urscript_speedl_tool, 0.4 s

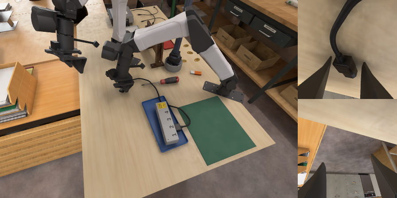R -337 426 471, -26 87 -43, 82 -4 -57, 75. L -130 541 450, -36 91 -23, 58 3 -81, 50. Camera 553, -1 82 57, 100 1 0

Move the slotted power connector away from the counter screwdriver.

speedl(in_tool([0.000, 0.000, 0.000, 0.00, 0.00, 0.00]), a=5) # right
rq_move(1) # right
speedl(in_tool([0.000, 0.009, -0.116, -0.05, 0.02, 0.01]), a=5) # left
rq_move(84) # left
